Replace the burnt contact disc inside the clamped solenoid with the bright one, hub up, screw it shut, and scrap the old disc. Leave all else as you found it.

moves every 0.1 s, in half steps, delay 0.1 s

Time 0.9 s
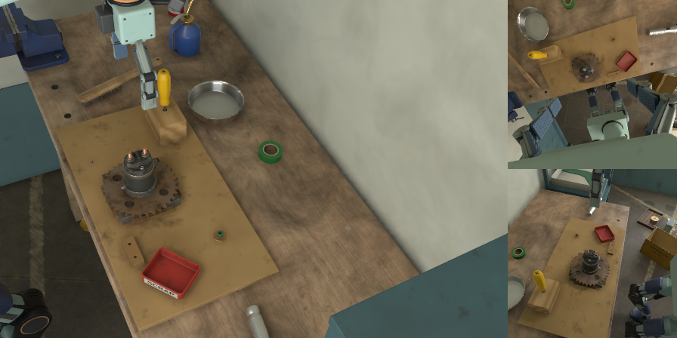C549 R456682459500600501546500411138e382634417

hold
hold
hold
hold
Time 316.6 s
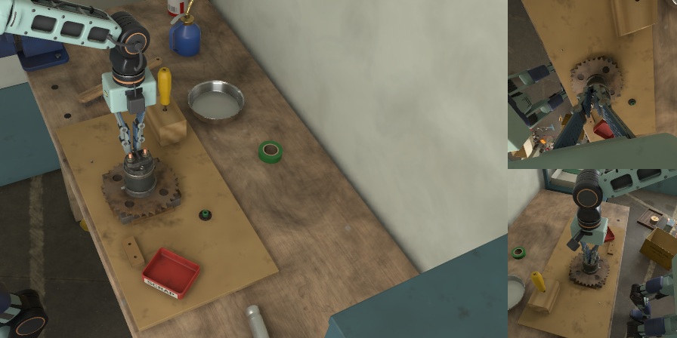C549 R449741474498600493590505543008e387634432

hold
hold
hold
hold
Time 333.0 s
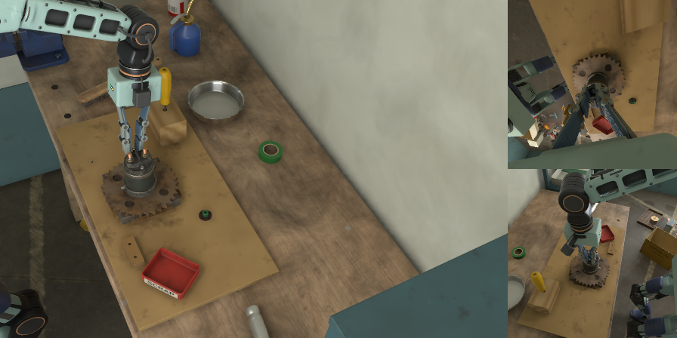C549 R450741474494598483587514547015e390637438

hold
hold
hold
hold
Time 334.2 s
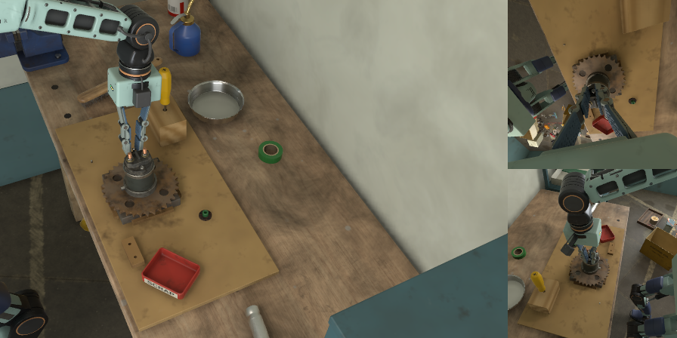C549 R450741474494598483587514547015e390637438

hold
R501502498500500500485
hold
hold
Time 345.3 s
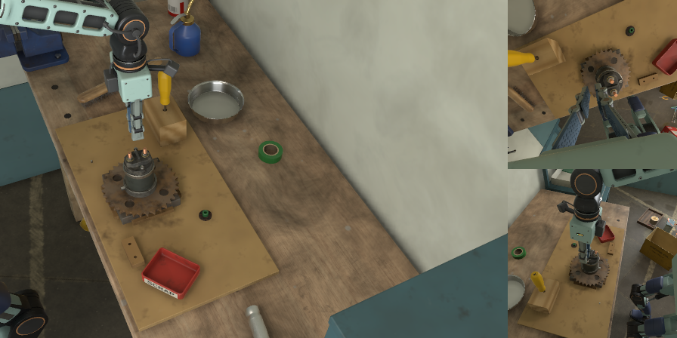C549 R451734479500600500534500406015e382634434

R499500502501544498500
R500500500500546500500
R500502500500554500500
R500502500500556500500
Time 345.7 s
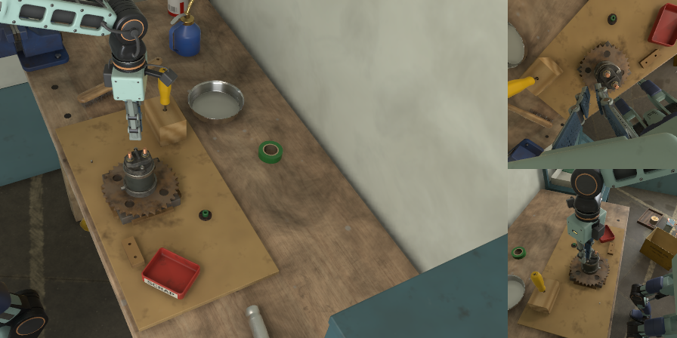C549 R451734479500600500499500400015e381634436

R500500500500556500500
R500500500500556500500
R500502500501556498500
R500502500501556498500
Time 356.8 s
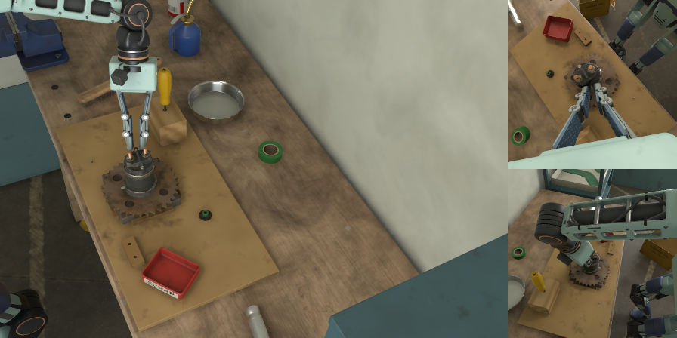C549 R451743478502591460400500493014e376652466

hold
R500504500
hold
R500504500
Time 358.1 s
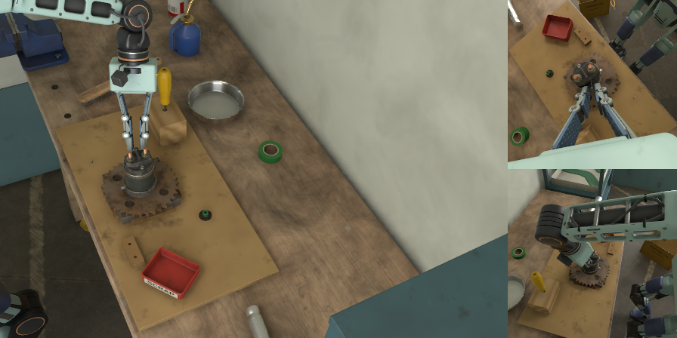C549 R451743478503591460400500493014e376652466

hold
hold
R499500502
hold
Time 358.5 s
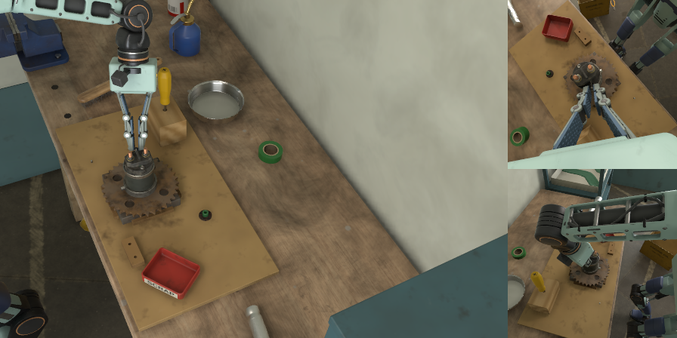C549 R451743478502591460400500493008e376652466

hold
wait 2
R500500500502498501500
R500498500506498500500
R498498499511496500500
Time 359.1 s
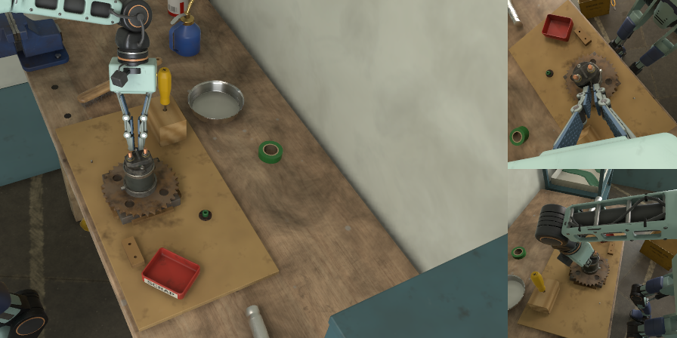C549 R451743478503592460400500493008e376652466

R498496499514494501500
R498496499516492502500
R500496500521490502500
R498494499523490503500
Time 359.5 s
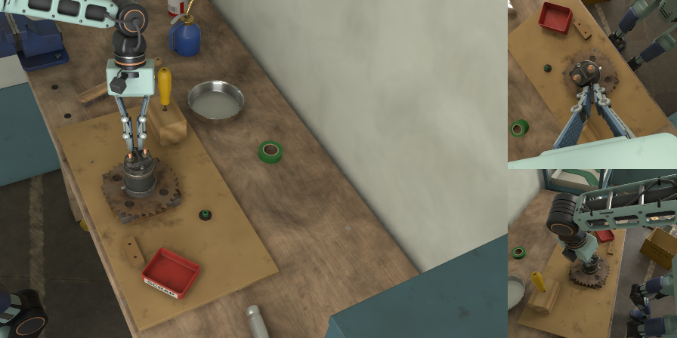C549 R450743478503596471401500488008e375647460

R499494497525490503500
R501494498526488504500
R501492498528488505500
R499492497527488507500
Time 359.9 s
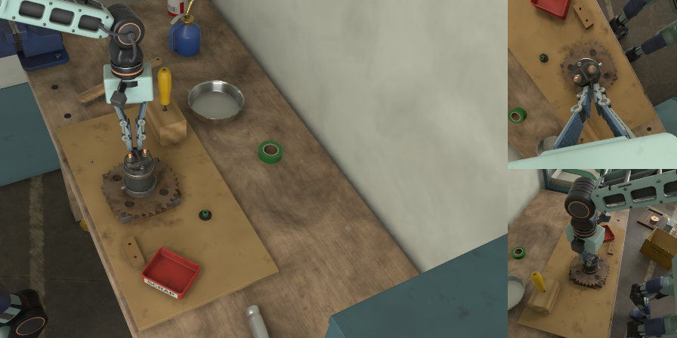C549 R450742477502599489402500480008e376640450

R499494497527488507500
R499496497526488506500
R500494496523488507500
R500494496523490507500
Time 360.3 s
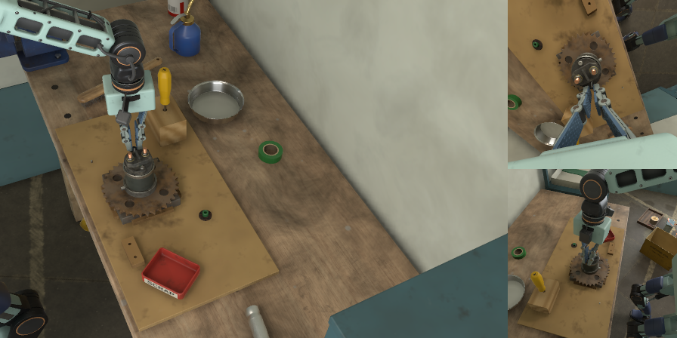C549 R450741476497600509404500471008e378635439

R499498497520490508500
R500500494517492507500
hold
hold
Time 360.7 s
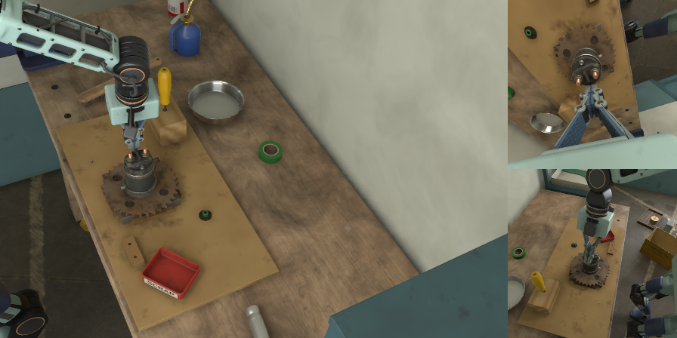C549 R450740475492597522406500465000e381633434

hold
hold
hold
hold
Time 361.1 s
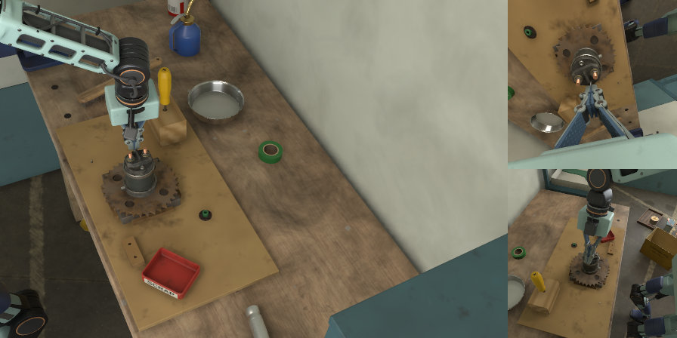C549 R450740475492597522406500465000e382633433

hold
hold
hold
hold
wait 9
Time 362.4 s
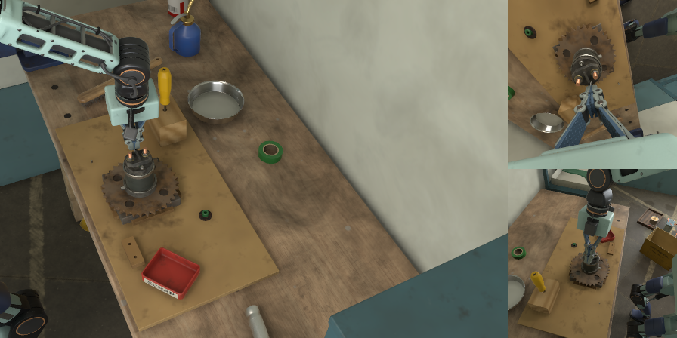C549 R450740475492597522406500465000e382633433

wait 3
R496492505496498499540
R494484510489496496540
R494480509481494493540
R496482505476492490540
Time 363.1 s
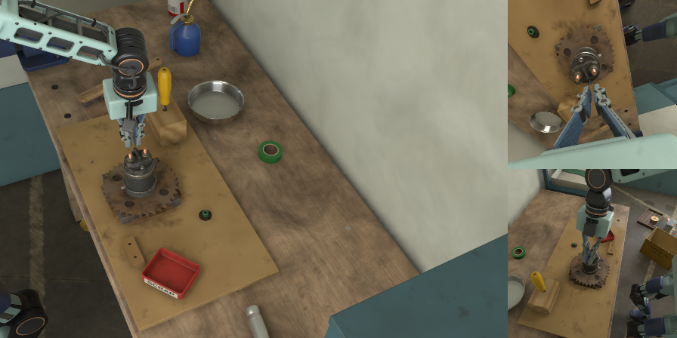C549 R449738476494598517407500463014e380633434

R497484503476490490539
R499488504480492490500
R500494500487496495500
hold
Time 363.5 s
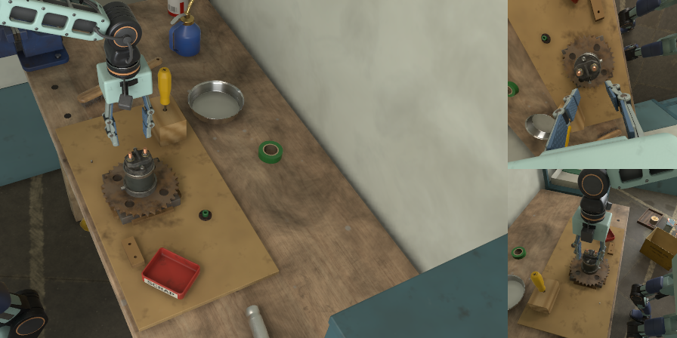C549 R448735477500600501409500458060e377633437

R501500498500500500500
hold
R500500500500502500460
R501504503496510499460
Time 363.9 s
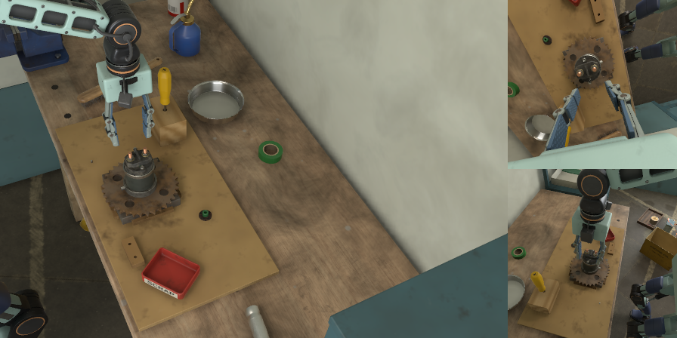C549 R448734477500600500409500458060e377634437

R503508503494522500460
R503510503492528499461
R504510501490528498500
R504510501491526496500
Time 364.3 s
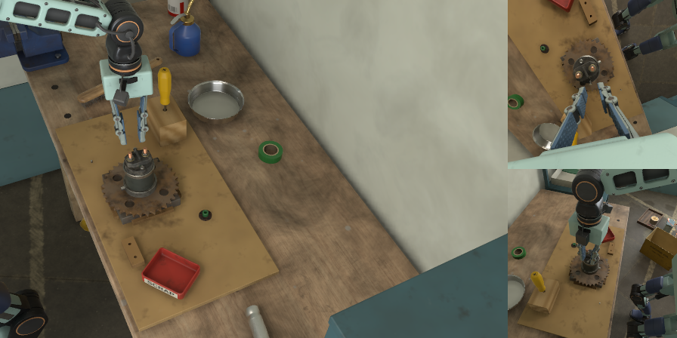C549 R449736477500600495404499473020e377635441

R504510501493526497500
R504512501493528497500
R504514501492526499500
R503516499494518500500
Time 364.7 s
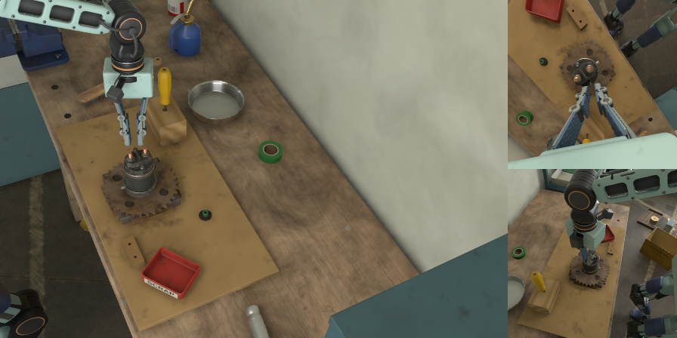C549 R450739477500599488400500493014e376638447

R501516496
R501512498
hold
hold
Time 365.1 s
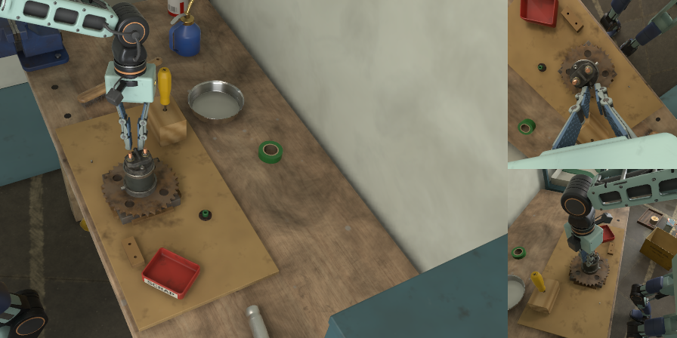C549 R450742477500599486400499499014e377640450

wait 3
R500502500
R500504500
R500504500
R500504500
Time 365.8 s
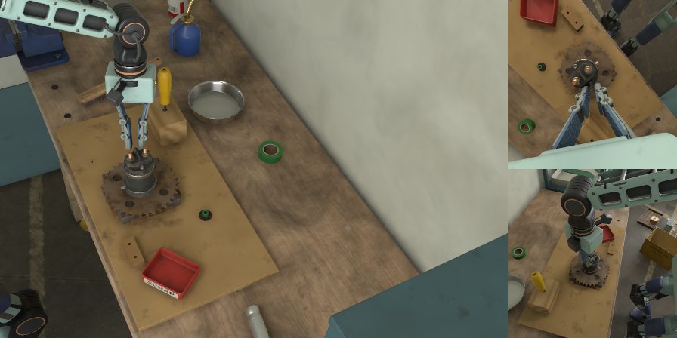C549 R450742477500599487400500498014e377640450

R498504499
R498504499
R500504500
R500506500
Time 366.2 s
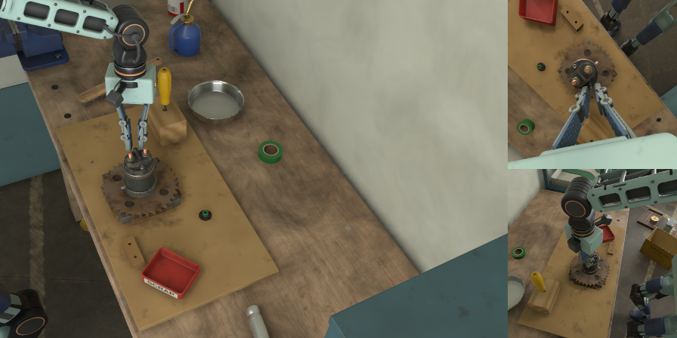C549 R450743477500599487400500498014e377641451

R500500500
hold
hold
hold
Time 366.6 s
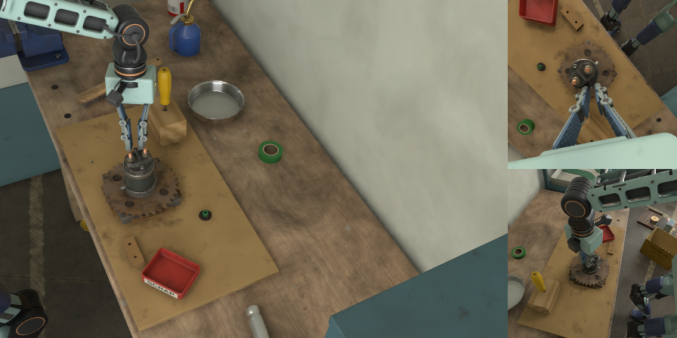C549 R450743477500599487400500498014e377641451

hold
hold
R500500500500500500486
hold
hold
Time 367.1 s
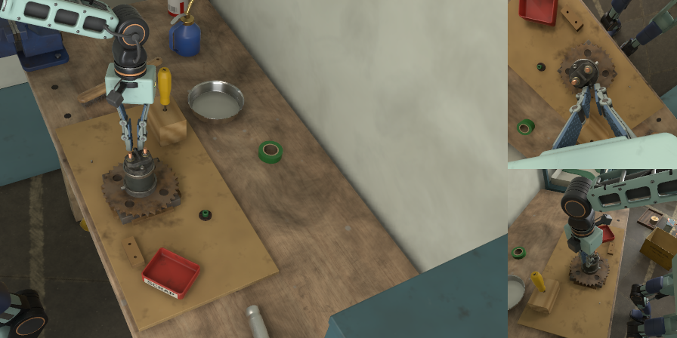C549 R450743477500599487400500498009e377641451

hold
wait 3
R500500500500502500500
R500500500500506500500
R502500501500508500500
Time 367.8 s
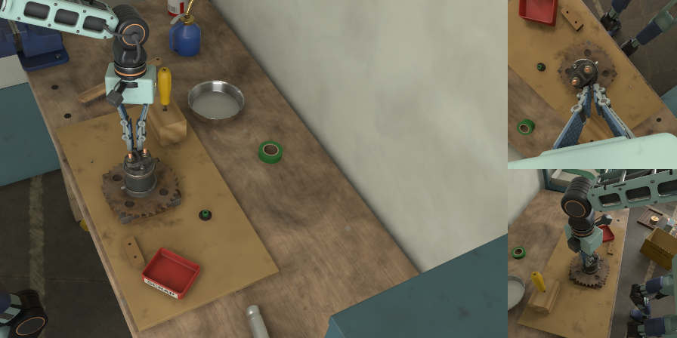C549 R450742477500599487400500499008e377641451

R502500501500508500500
R502500501500508500500
R502500501500510500500
R502500501500510500500
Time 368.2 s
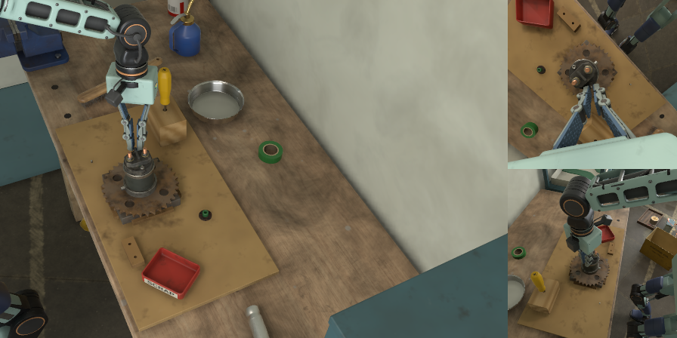C549 R451742477499599487400500505008e378641451

R502500501498510499500
R502500501500510500500
R502500501500510500500
R504500501500508500500
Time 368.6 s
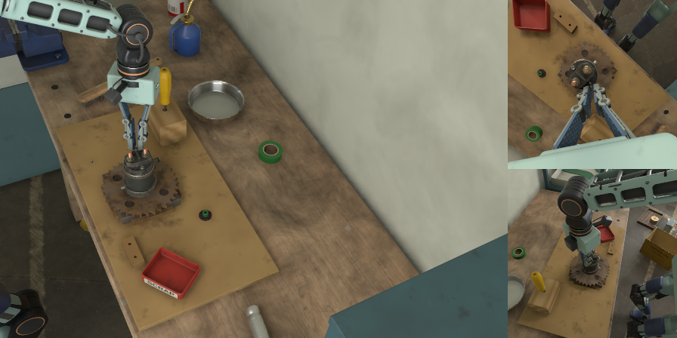C549 R451742477498599486401500512008e378642453

R504500501500508500500
R504500501501510498500
R504500501501510498500
R504500501500510500500
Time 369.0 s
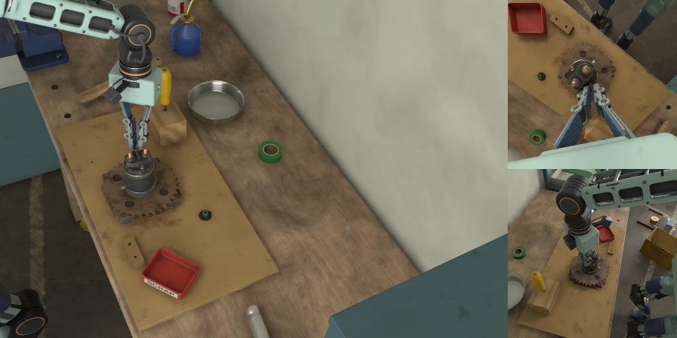C549 R451742477497599486402500519008e379643453

R506502502500510500500
R506502502501508498500
hold
hold
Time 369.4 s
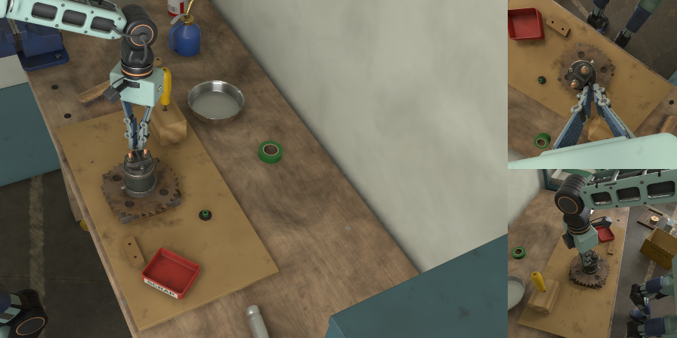C549 R452742477496599486403499525008e379643454

R502500501503492499500
R502500501503484499500
R499500502503482499500
R497502501503482499500
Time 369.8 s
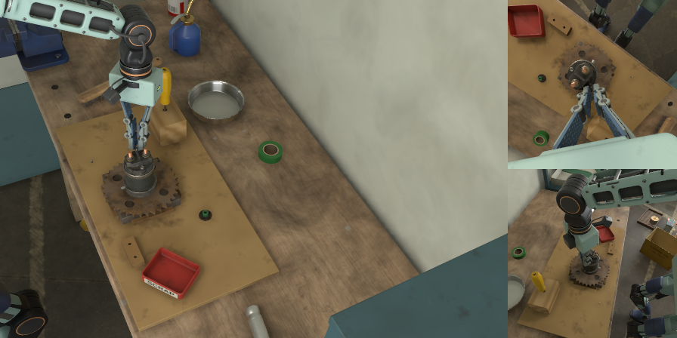C549 R451742477497599487402500520007e379642453

R496502500504480500500
R496500500504482500500
R498502499502488501500
hold
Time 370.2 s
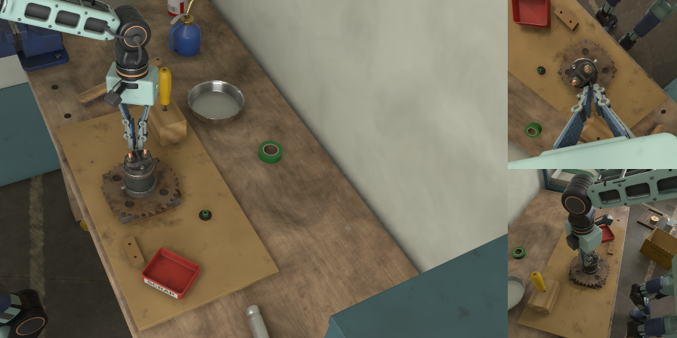C549 R451742477500599490400500507007e378640450

R500502500
hold
hold
R500500500504500500500
R499500497511500500500
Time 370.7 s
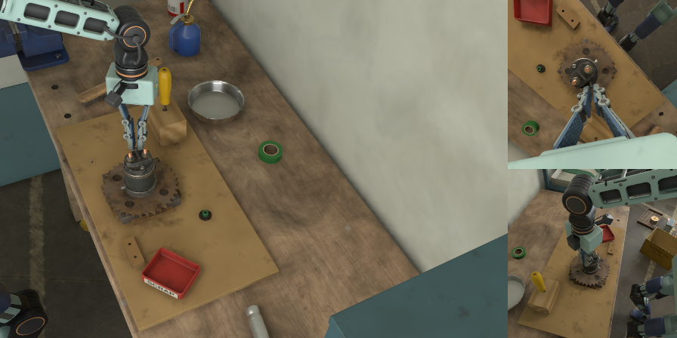C549 R451742477500599490400500505007e378640450

R499498497513500499500
R499498497511500500500
R501498498511500500500
R501498498511502500500
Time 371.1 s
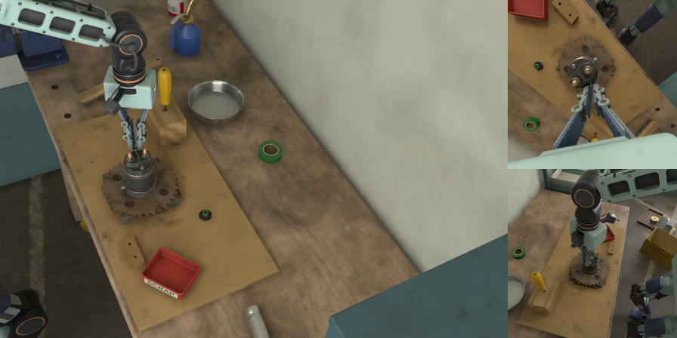C549 R451742477500600499400500505006e377637445

R501498498511500500500
R501498498511500500500
hold
R500500500503500499500
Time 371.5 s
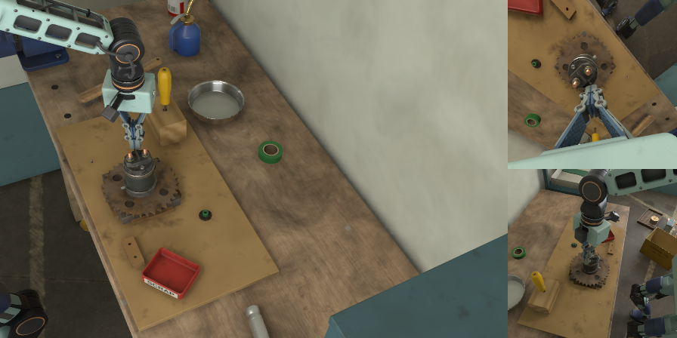C549 R451741476500600507400500505000e378635440

hold
hold
hold
hold
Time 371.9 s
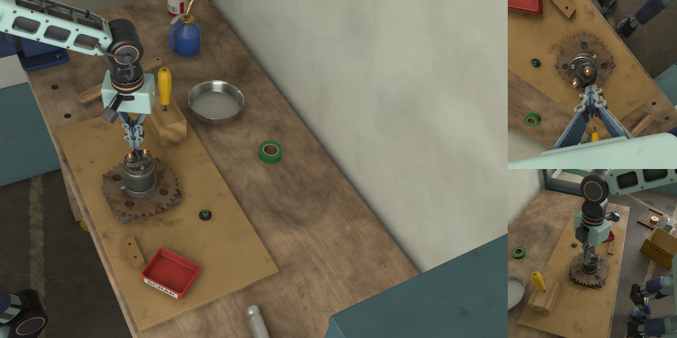C549 R451741477501600507400500505000e377635439

R502500501489498500520
R501498503477496499500
R499500504471496502500
R497500501470496501500
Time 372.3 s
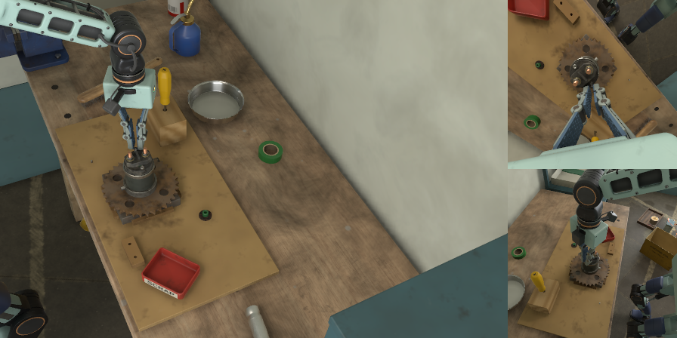C549 R451741477501600496400501503014e377637443

R499502502470496501500
R499502504470496501500
R499502504468496500500
R499502502468496498500
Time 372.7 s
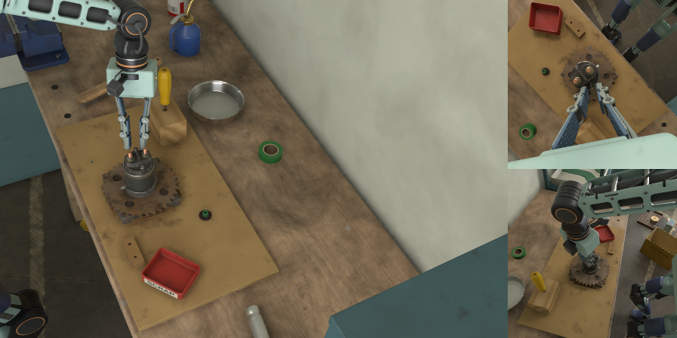C549 R450741477500596474400500500020e377643455

R499502502472496500500
R499502502476496501500
R500500500485498500500
hold
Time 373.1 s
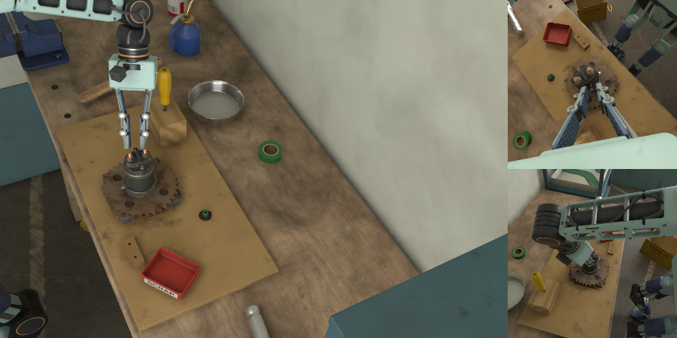C549 R450741478502589455400500497020e378652465

hold
hold
R500502500500500500494
hold
R500504500
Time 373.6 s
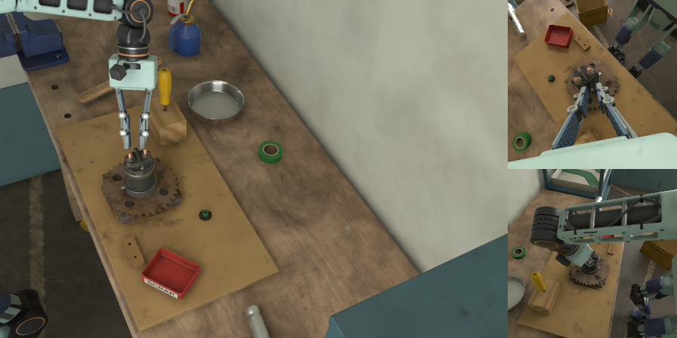C549 R450741477502589454400500497020e378653466

R502504501
R503504499
R501504498
R500504500
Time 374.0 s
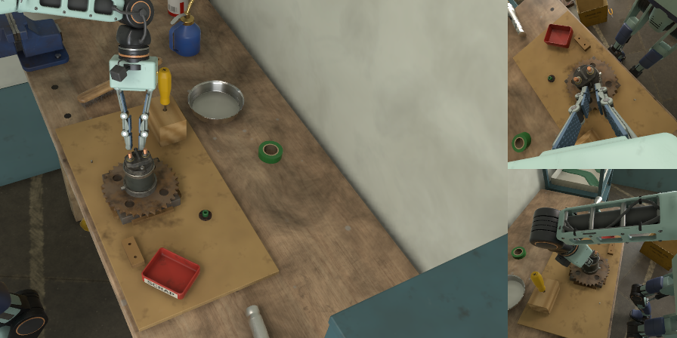C549 R450742477502589454400500497014e378653466

R500504500
R500504500
R500504500
R500504500
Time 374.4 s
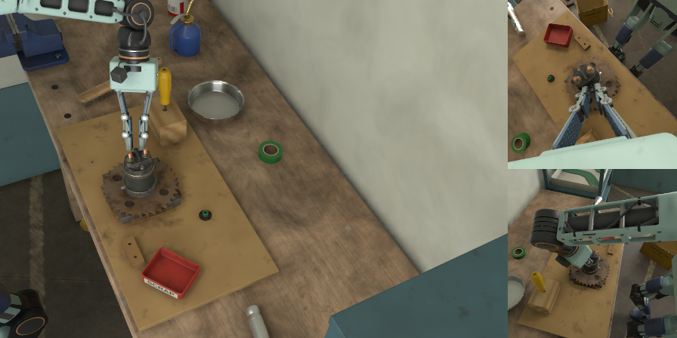C549 R450743477502589454400500497014e378653467

R500504500
R500504500
R500500500
hold
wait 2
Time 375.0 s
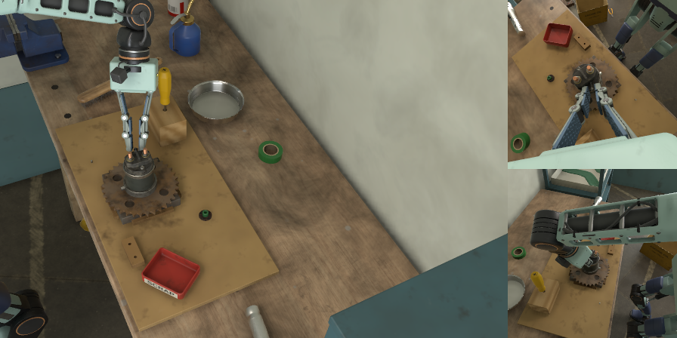C549 R451743478502589454400500497014e378654467

hold
hold
R500500500500500500486
hold
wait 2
